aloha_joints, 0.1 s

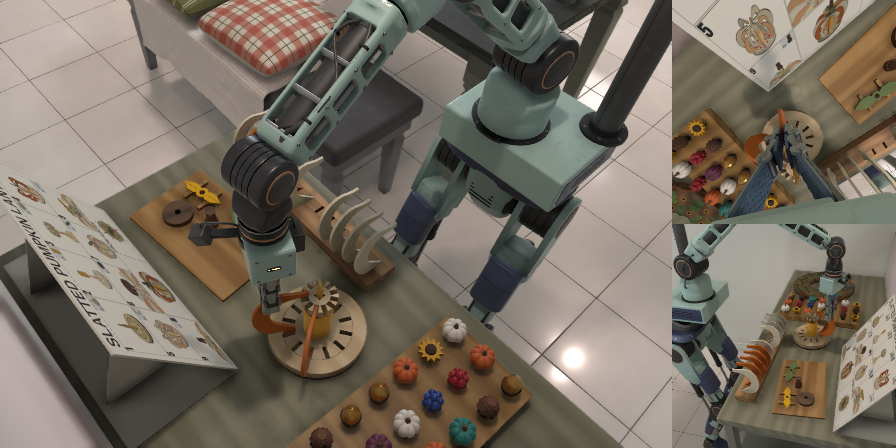R joints 8 42 12 78 -9 61 30, 615 -7 153, 0 1 -100, -42 -91 -1, 4. Torso joints 407. Base. Camera 888 368 939, -45 -42 -79, -73 68 6
[0.147, 0.737, 0.209, 1.365, -0.152, 1.057, 0.520, 0.03, 0.407, 0.000, 0.000, 0.000]

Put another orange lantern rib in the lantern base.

[0.147, 0.739, 0.209, 1.366, -0.152, 1.054, 0.520, 0.00, 0.407, 0.000, 0.000, 0.000]
